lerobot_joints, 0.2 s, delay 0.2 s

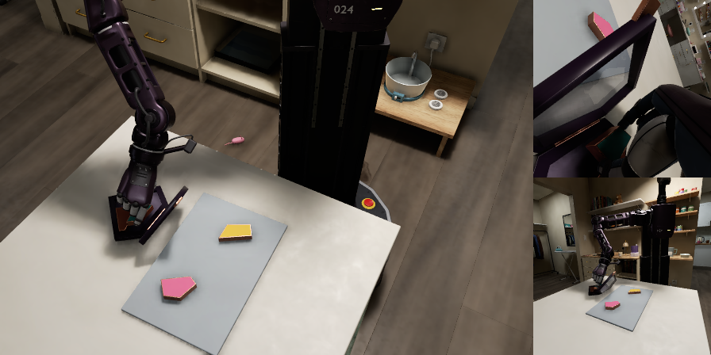R joints 62 85 -111 110 7 -42 78, 368 -439 44, -3 -31 -95, 100 -9 0, 24, tips 13 14 104, 13 64 105, 5 37 56, -8 34 49, -18 34 45. Torso joints 730. Base. Camera 957 -198 855, -64 2 -77, 3 100 0
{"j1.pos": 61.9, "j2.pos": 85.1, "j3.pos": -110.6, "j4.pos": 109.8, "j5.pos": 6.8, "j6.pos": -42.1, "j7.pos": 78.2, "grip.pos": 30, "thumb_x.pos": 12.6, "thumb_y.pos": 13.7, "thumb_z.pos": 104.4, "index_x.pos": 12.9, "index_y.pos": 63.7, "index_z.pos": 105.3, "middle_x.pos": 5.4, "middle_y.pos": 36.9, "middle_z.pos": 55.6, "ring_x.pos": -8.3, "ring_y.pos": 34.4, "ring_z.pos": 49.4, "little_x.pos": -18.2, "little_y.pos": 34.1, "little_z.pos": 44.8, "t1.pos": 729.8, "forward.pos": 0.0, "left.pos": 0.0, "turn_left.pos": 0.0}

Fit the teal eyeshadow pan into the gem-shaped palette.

{"j1.pos": 61.2, "j2.pos": 84.5, "j3.pos": -110.7, "j4.pos": 109.1, "j5.pos": 5.5, "j6.pos": -42.3, "j7.pos": 79.5, "grip.pos": 12, "thumb_x.pos": 12.8, "thumb_y.pos": 21.2, "thumb_z.pos": 103.6, "index_x.pos": 13.5, "index_y.pos": 56.4, "index_z.pos": 104.4, "middle_x.pos": 5.4, "middle_y.pos": 36.9, "middle_z.pos": 54.6, "ring_x.pos": -8.3, "ring_y.pos": 35.5, "ring_z.pos": 48.4, "little_x.pos": -17.8, "little_y.pos": 33.6, "little_z.pos": 45.3, "t1.pos": 729.8, "forward.pos": -0.1, "left.pos": -0.1, "turn_left.pos": 0.0}
